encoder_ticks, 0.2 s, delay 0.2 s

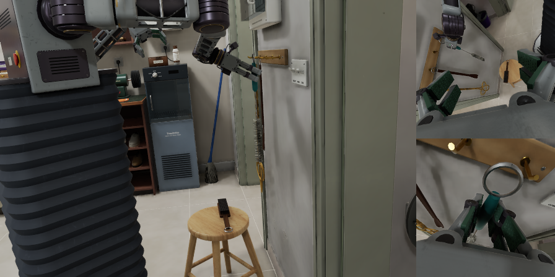R joints 87 27 -102 87 -151 89 105, 750 -185 1109, 70 -51 -50, -59 -81 1, 22. L joints 35 47 -10 112 99 -93 112, 528 206 1258, 12 -74 -66, -90 20 -39, 112. Torso joints 474. Camera -260 -1145 1210, 59 77 -25, 77 -63 -9
3037,2357,884,3042,325,3062,3242,22,2447,2583,1936,3326,3177,988,3324,112,474

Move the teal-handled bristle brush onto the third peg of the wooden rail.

3050,2239,859,2887,366,3015,3232,0,2441,2585,1938,3330,3177,991,3324,112,476
